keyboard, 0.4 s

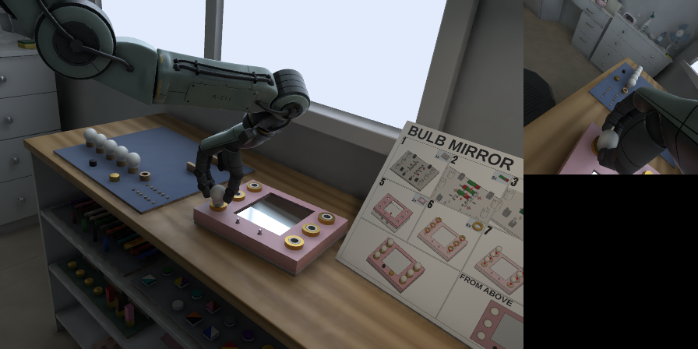R -51 421 796, 0 100 -1, -82 0 57, 26, tips 19 33 149, 31 77 150, 8 78 150, -13 51 68. Base. Camera 498, 4 43 90, 100 -9 0

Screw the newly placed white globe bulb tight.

> w1 e40 x15
